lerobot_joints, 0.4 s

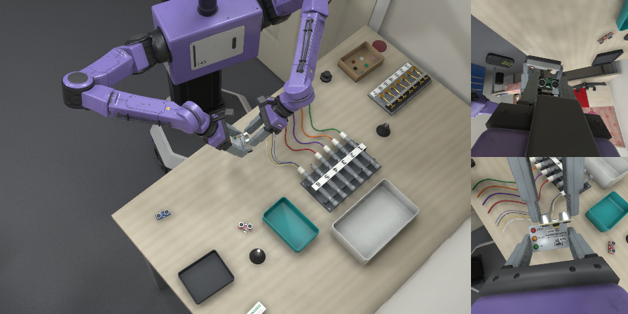R joints -50 122 -117 119 107 49 -44, 489 -85 123, 31 65 -70, 95 -22 22, 69. L joints 150 9 34 91 36 -59 101, 503 -51 168, 1 -69 -73, 95 -22 22, 41. Torso joints 555. Base. Camera 1202 -474 1580, -41 22 -89, 42 91 3
{"right_j1.pos": -50.0, "right_j2.pos": 121.5, "right_j3.pos": -117.0, "right_j4.pos": 119.4, "right_j5.pos": 107.5, "right_j6.pos": 49.3, "right_j7.pos": -44.0, "right_grip.pos": 74, "left_j1.pos": 150.5, "left_j2.pos": 8.9, "left_j3.pos": 34.4, "left_j4.pos": 90.7, "left_j5.pos": 36.4, "left_j6.pos": -58.7, "left_j7.pos": 100.5, "left_grip.pos": 44, "t1.pos": 554.9, "forward.pos": 0.0, "left.pos": 0.0, "turn_left.pos": 0.0}

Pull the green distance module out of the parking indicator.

{"right_j1.pos": -50.4, "right_j2.pos": 122.0, "right_j3.pos": -117.1, "right_j4.pos": 118.1, "right_j5.pos": 108.2, "right_j6.pos": 51.6, "right_j7.pos": -46.9, "right_grip.pos": 63, "left_j1.pos": 151.3, "left_j2.pos": 10.1, "left_j3.pos": 33.8, "left_j4.pos": 90.7, "left_j5.pos": 36.3, "left_j6.pos": -60.6, "left_j7.pos": 101.1, "left_grip.pos": 33, "t1.pos": 554.9, "forward.pos": 0.3, "left.pos": 0.0, "turn_left.pos": 0.0}
